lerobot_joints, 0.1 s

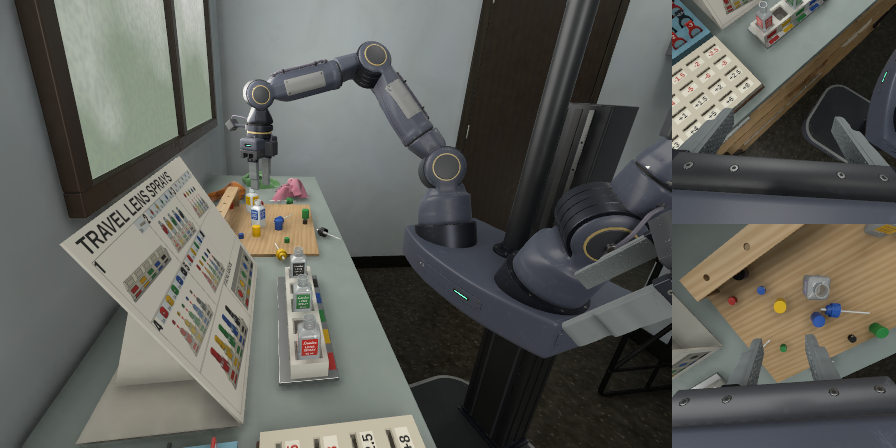R joints 28 30 21 77 -31 74 40, 511 -381 166, 0 1 -100, -66 -75 0, 46. L joints -37 -13 -67 107 7 70 -96, 337 353 237, 29 -52 -81, -87 -48 0, 110. Torso joints 528. Base. Camera 678 508 410, -38 -85 -37, -92 39 6
{"right_j1.pos": 28.0, "right_j2.pos": 30.1, "right_j3.pos": 21.1, "right_j4.pos": 76.6, "right_j5.pos": -31.2, "right_j6.pos": 73.6, "right_j7.pos": 40.1, "right_grip.pos": 42, "left_j1.pos": -37.2, "left_j2.pos": -13.3, "left_j3.pos": -67.2, "left_j4.pos": 106.8, "left_j5.pos": 7.2, "left_j6.pos": 70.0, "left_j7.pos": -96.5, "left_grip.pos": 100, "t1.pos": 528.4, "forward.pos": 0.0, "left.pos": 0.0, "turn_left.pos": 0.0}

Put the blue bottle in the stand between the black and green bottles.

{"right_j1.pos": 32.1, "right_j2.pos": 31.9, "right_j3.pos": 19.1, "right_j4.pos": 70.7, "right_j5.pos": -29.9, "right_j6.pos": 74.9, "right_j7.pos": 36.1, "right_grip.pos": 42, "left_j1.pos": -37.3, "left_j2.pos": -13.2, "left_j3.pos": -67.3, "left_j4.pos": 106.8, "left_j5.pos": 7.3, "left_j6.pos": 69.9, "left_j7.pos": -96.6, "left_grip.pos": 100, "t1.pos": 528.5, "forward.pos": 0.2, "left.pos": -0.1, "turn_left.pos": 0.0}
